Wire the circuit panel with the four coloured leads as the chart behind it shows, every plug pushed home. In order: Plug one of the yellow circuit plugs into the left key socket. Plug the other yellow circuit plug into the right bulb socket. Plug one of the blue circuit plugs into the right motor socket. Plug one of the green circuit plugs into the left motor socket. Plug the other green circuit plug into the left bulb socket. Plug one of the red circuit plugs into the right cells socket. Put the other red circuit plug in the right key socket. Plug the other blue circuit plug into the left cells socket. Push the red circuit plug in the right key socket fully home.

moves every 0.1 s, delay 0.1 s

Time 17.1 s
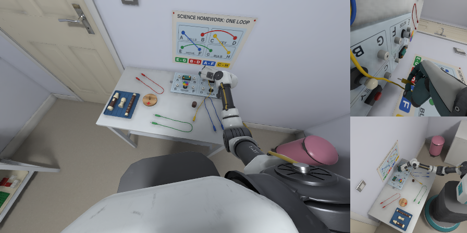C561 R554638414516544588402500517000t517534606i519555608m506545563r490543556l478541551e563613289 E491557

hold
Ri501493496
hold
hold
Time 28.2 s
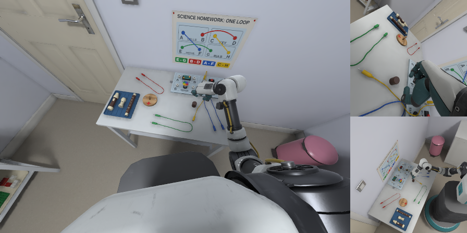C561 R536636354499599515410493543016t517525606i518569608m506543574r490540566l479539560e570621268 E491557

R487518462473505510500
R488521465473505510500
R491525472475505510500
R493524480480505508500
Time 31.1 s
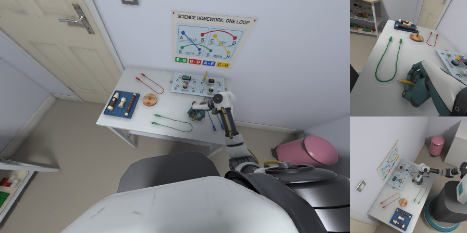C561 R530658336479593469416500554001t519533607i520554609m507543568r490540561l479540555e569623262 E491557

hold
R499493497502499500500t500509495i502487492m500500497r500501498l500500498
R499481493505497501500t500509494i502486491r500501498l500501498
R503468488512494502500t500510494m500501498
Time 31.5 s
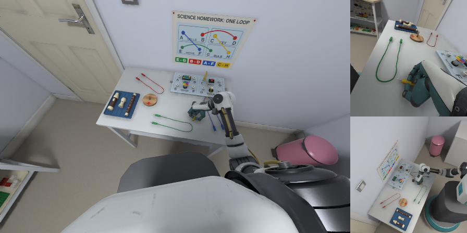C561 R530656335480593471415498553000t519533607i519554609m506543565r490541558l478541553e570623261 E491557

R510459484520491503500m500501498l500501498
R518459489526489503500r500501499
R527464502529488503500m500501499
R532472518530489502500r499501499
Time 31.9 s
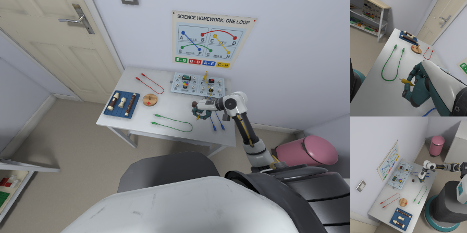C561 R537642334479598498409481538001t519534607i519554609m506545563r490542556l478542551e594612254 E491557

R534479529530491500500
R534484535530493498500
R533488538530494497500
R532490540531495495500
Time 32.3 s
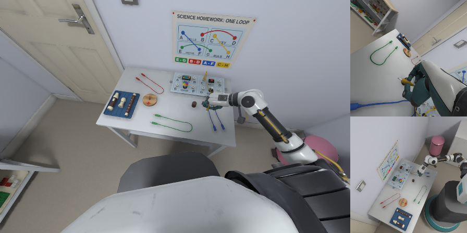C561 R550635347479592533406472518001t519534607i519554609m506545563r489542556l478542551e611594255 E491557

R531492541531497493500
R530493542531498491500
R530496542530500490500
R529498543530501488500
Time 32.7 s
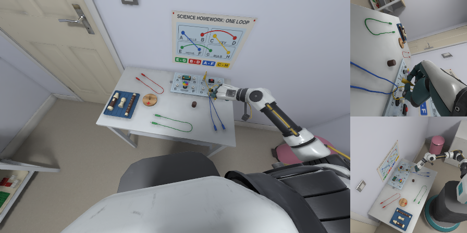C561 R562632365486573567403478504001t519534607i519554609m506545563r489542556l478542551e612591257 E491557

R527501543529502487500
R524504541526503486500
R520508537522504486500
R516511529516503489500
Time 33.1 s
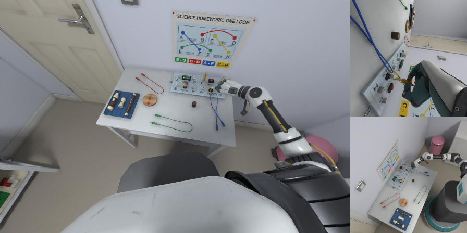C561 R573633381499548588400494503001t519534607i519554609m506545563r489542556l478542551e604600261 E491557

R512514522510502493500
R508513514505501496500t499509494i503486490r500501500
R503512507
R500507502
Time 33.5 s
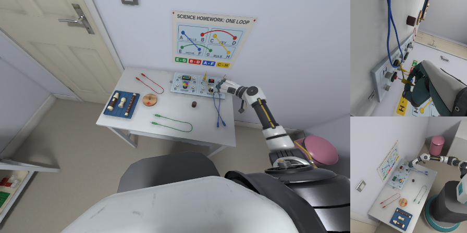C561 R577639388504539592400500504001t519534607i519554609m506545563r490543556l478542551e598605265 E491557

hold
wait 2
R499499499
R499501501
R499503502
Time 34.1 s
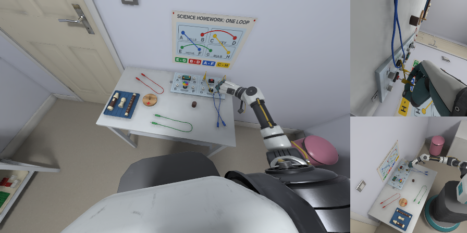C561 R577640388504539592400500504001t519534607i519554609m506545563r490543556l478542551e597606266 E491557

R499503501
R499503500
R499503499
R499503499
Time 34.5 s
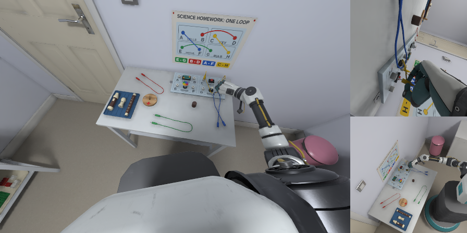C561 R577642389504539592400500504001t519534607i519554609m506545563r490543556l478542551e596607267 E491557

R499502498
hold
R499500497
R499501497t498509495
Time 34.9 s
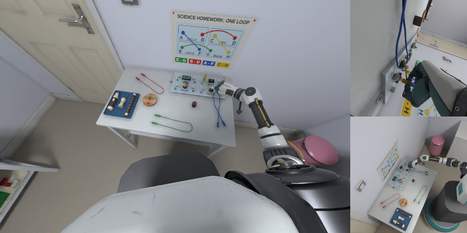C561 R577643389504539592400500504001t519534607i519554609m506545563r490543556l478542551e595607267 E491557

R499502497
R499503497t501512493i503485491
R499505497
R500506497
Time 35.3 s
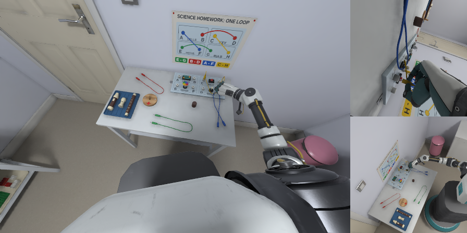C561 R577644389504539592400500504001t517534607i519554609m506545563r490543556l478542551e595607266 E491557

R500506498
R500505498
R500506498
R499498499500500500500
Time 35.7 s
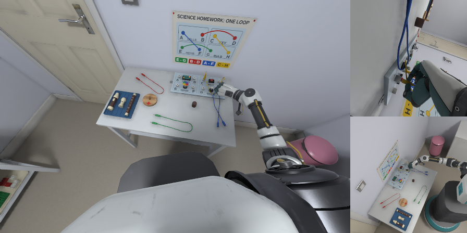C561 R577645389504539592400500504001t517534607i519554609m506545563r490543556l478542551e595608267 E491557

hold
hold
hold
hold
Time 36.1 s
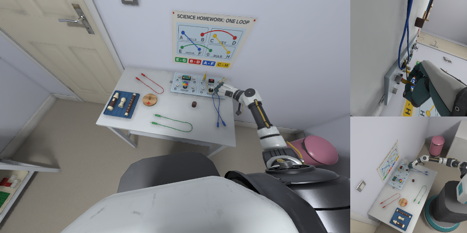C561 R576645388504539592400500504001t517534607i519554610m506545563r490543556l478542551e595608266 E491557

hold
Ri503485490
Rt501509495i502491493m500499503r500499502l500499501
Rt500503498i500501497m500498507r500499504l501499503
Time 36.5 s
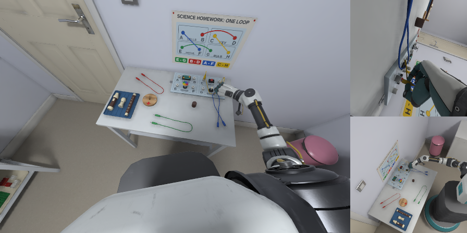C561 R576645388504539592400500504001t518534607i519554609m506545563r490543556l478541551e595608266 E491557

Rt500499499i499507498m500500508r500498505l501498505
R500499498t500498500i497508499m500501507r500499504
Rt500497500i498507499m500500506l500499503
Ri499503500r500500502
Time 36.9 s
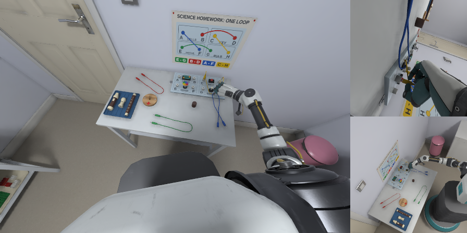C561 R577645388504539592400500504006t517532606i518562608m507544573r490541562l479539556e595607266 E491557

Rm500500501r500500502l500500502
R499497500t500501500i500499500r500500502
Rt500501500i500499500r500500502l501500502
R499496500m500500501r500500502
R499492499498501500500l501500502
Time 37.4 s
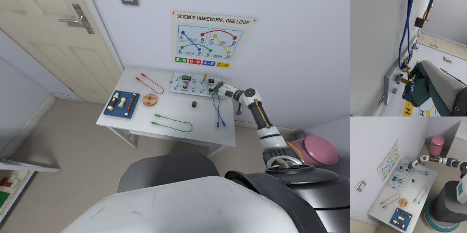C561 R577645388504539592400500504006t517532606i518562607m507544574r490541564l479539558e595607266 E491557

R500488500r500499501l500500501
R500487500497500500500r500499501
R500488500
R499491500498500500500
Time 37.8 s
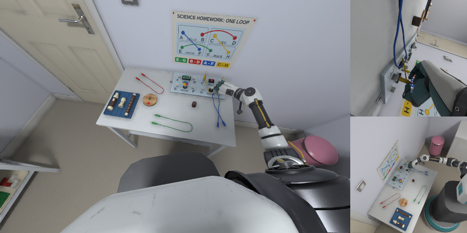C561 R577642389504542591400500504006t517532606i518562608m507544575r490540566l479539559e596606267 E491557

hold
hold
hold
Rt500504500i500495500
R498498499501500500500
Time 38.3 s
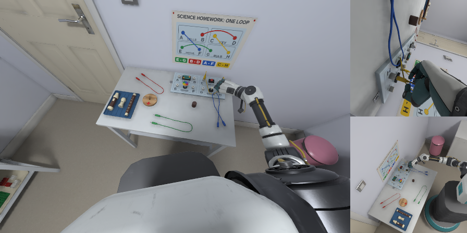C561 R577641389504543590400500505005t517532606i518562608m507544575r490540566l478539559e596606267 E491557

R497499499501499500500t500504500
Ri501495500
Ri501495500
R499499499t500501500i501495500
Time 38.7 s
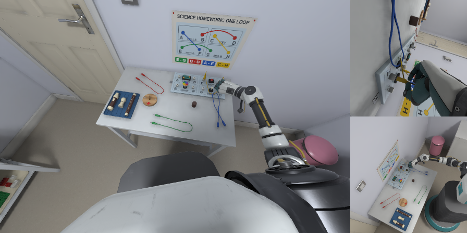C561 R576641389503542591400500504000t517537606i519556608m507544575r490540566l478539559e596606267 E491557

R500500499t500498500i500500499
R501502499t501506496i501494496m500500498r500500498l500500499
R501503499t502510494i502490494m500500497r500500497l501500497
R501505498t501507497i501493497
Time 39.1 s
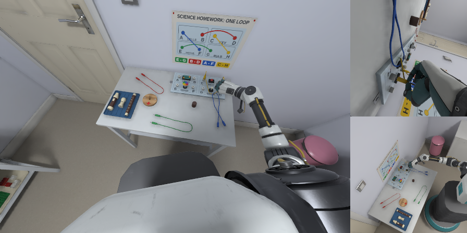C561 R577641389503542591400500504000t517537606i519554607m507544574r490540565l478539559e596606267 E491557

R501507498t502508496i502492496m500500497r500500497
R501510497t502509496i502491496m500500497r500500497l500501498
R502512497t502509495i502490495m500500497
R502514497t501510494m500500497r500501498l500501498
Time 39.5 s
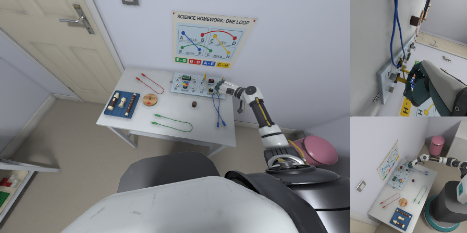C561 R577642389503541591400500504000t518536606i522554608m507544570r490540562l479540556e596607268 E491557

R502513498t502512494i500489494m500500497r500501498l500501498
R501514498
R502516498
R502518498t503513493i503488493m500500499r500501499
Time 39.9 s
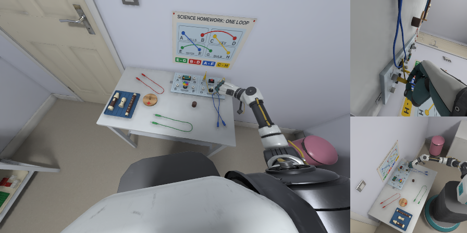C561 R577643390503540591400500504000t516537606i519553607m507544567r490541559l478541554e596607268 E491557

R500500501499500500500
Rt503514492i503487492m500500498r500501498l500500499
Rt503515491i503486491
hold
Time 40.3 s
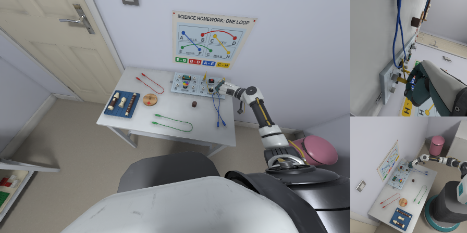C561 R577642389503541591400499503000t516537606i519553608m507544565r490542558l478541553e596606267 E491557

Rt503516490i503485490r500501499l500501499
hold
R500500500
R500498499499500499500t502508495i501494495m500500503r500499502l501499502
R499497498t501497499i499506499m499499507r500498506l500499503
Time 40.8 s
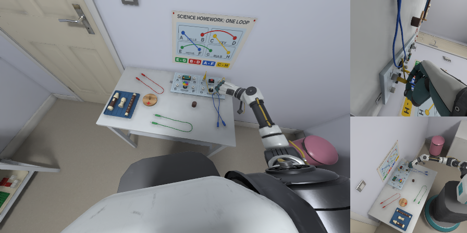C561 R577642389503542591400499504000t516537606i519553608m507544565r490542557l478542552e596606267 E491557

R499496496t501491500i498513500m499499509r500499505l500498504
R498494491t501489501i498514501r500499503
R499490483t500492501i499509501m500500502r500500502l500500502
R499487476i500502500m500501501r500500502l501500502
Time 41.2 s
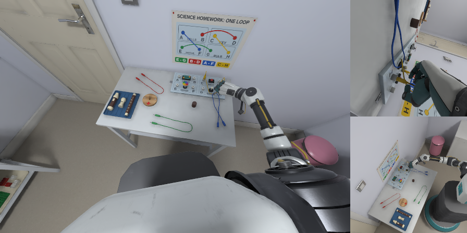C561 R577641385503542591400500504012t517528606i517567608m506543573r490541562l478540556e599605263 E491557

R499486472r500500502
R498486473r500500502l500500502
R497488477l500500502
R497491484r500500502
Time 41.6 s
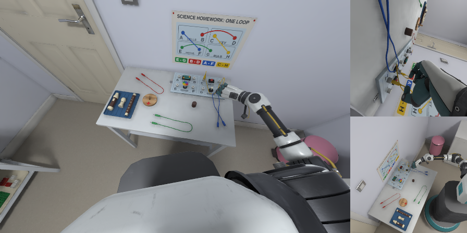C561 R576636376503542591400500504013t517527606i518567608m506544574r490541565l478540559e609596255 E491557

R498495491
Rl501499501
hold
hold
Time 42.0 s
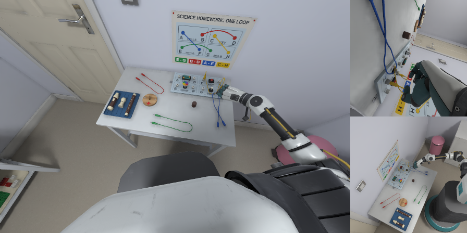C561 R576636374503542591400500503013t517527606i518567608m506544574r490541566l479539560e611593254 E491557

hold
R497499491496500502500
R495499483490500505500
R494498480482500509500
R494498482476501513500
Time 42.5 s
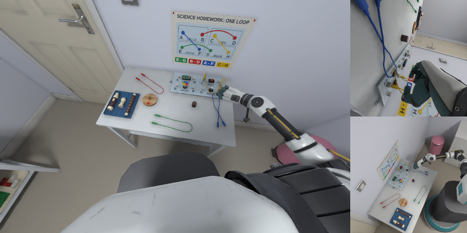C561 R575636369500553585400494504013t517527606i518567608m506544574r490541566l479539560e615588253 E491557

R495499483472502514500
R495499483470502514500
R495499482470503513500
R495499481470504513500
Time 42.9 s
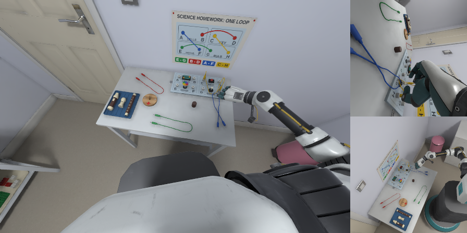C561 R573637361490580560403479512013t517527606i518567608m506544574r490541566l479539560e617582256 E491557

R494500478469504511500
R493500477469504510500
R493501475469505509500
R492502473468506508500
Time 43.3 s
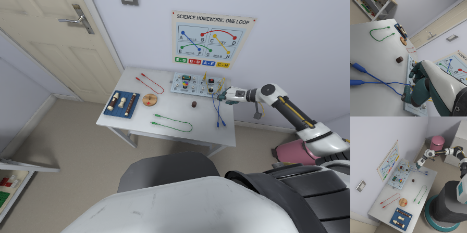C561 R571639351480595524408473528013t517527606i518567608m506544574r490541566l479539560e616583259 E491557

R492503470468506506500
R491504468468507504500
R491507464468507503500
R490510462469507502500
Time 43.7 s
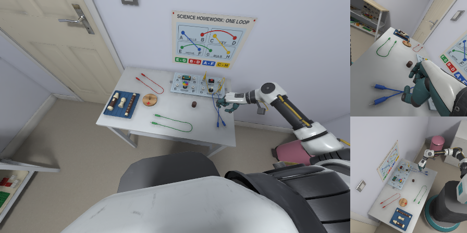C561 R567641338474595486413483546013t517527606i518567608m506544574r490541566l479539560e615585259 E491557

R491516464472506501500
R492521471476505500500
R494524481483504500500
R496522491491502499500t500501500
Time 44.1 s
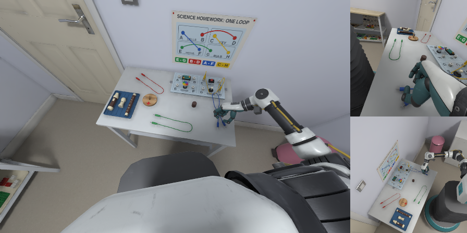C561 R564649325470586458417498555013t517527606i518567608m506544574r490541566l479539560e610593257 E491557

R498514496
hold
R500499499500500500500
hold
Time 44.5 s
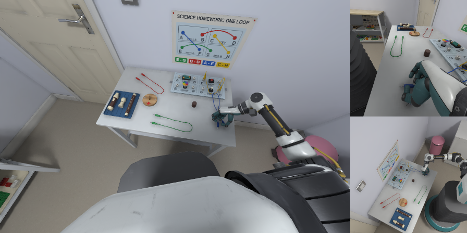C561 R564652324471584455417500556012t517528606i518567608m506544574r490541566l479539560e608597257 E491557

hold
R500505500
R500511500501501500500
R499513499
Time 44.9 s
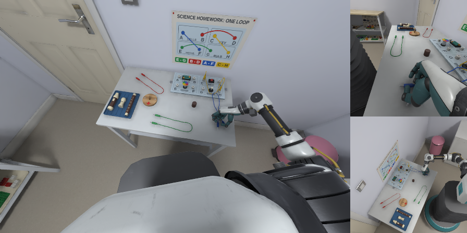C561 R564655324470584456417500556012t517528606i518567608m506544574r490541566l479539560e607599257 E491557

R499510499
R499507499
hold
R500500500
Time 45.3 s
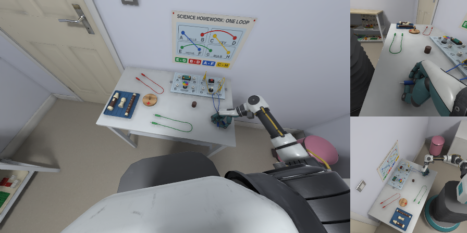C561 R564658324470585456417500556012t517528606i518567608m506544574r490541566l479539560e605601256 E491557

hold
Rl500500499
hold
hold
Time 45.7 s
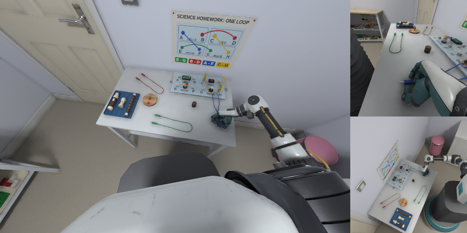C561 R564658324470585456417500556012t517528606i518567608m506544574r490541566l479539559e605601256 E491557

hold
hold
R499499499t500504500i500495500
hold
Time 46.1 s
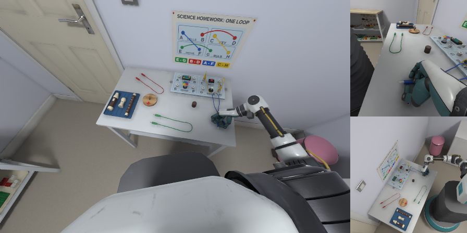C561 R564658324470585456417500556011t517529606i518566608m506544574r490541566l479539559e605601256 E491557

Rt500504500i500495500
Ri501495500
Rt500502500i501495500
Rt500502500i501495500
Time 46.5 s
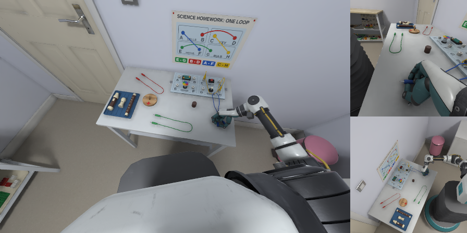C561 R564658324470585456417500556004t517533606i518560608m506544574r490541566l479539559e605601256 E491557

Rt500503500i500497500
Rt500501499i500497499r500500499
Rt501504497i501494497m500500498r500500497l500501498
Rt501507496i502491495m500500497
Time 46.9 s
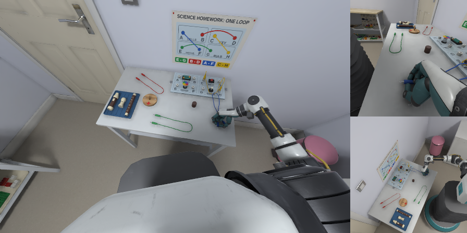C561 R564658324470585456417500556002t517533606i518558608m506544573r490541565l479539559e605601256 E491557

Rt501508496m500500497r500500497l501500497
Ri501492496m500500497r500500497l501500498
Rm500500497l501500498
Rm500500497r500500497l500500498
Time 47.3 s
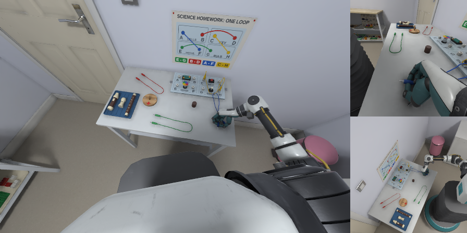C561 R564658324470585456417500556001t518534606i519556607m506544569r490541562l479540556e605601256 E491557

Rt500508496m500500497l500500498
Rm500500497r500500497l500500498
hold
Rt501508496m500500497r499501497l500501498
